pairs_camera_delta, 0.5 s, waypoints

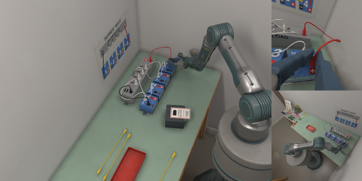R 238 -206 1969, -65 -15 75, 66 -59 46, 10. Camera 1447, -7 -66 -75

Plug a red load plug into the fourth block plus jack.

position x=+1 y=+11 z=+10 rotation rx=-0.2 ry=+0.1 rz=-0.1 grip=-10
